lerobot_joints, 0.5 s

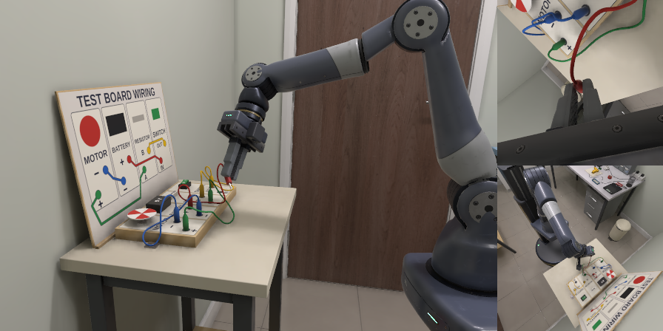R joints 22 30 75 37 72 12, 566 -67 132, 31 49 -81, -61 -56 -57, 10. Torso joints 361. Base. Camera 552 686 349, -3 -97 -26, -100 3 1
{"j1.pos": 22.0, "j2.pos": 29.6, "j3.pos": 75.0, "j4.pos": 36.9, "j5.pos": 72.4, "j6.pos": 12.0, "grip.pos": 9, "t1.pos": 361.4, "forward.pos": 0.0, "left.pos": 0.0, "turn_left.pos": 0.0}

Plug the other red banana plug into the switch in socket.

{"j1.pos": 24.9, "j2.pos": 21.5, "j3.pos": 87.1, "j4.pos": 30.5, "j5.pos": 46.1, "j6.pos": -10.2, "grip.pos": 0, "t1.pos": 361.4, "forward.pos": -0.1, "left.pos": 0.1, "turn_left.pos": 0.0}
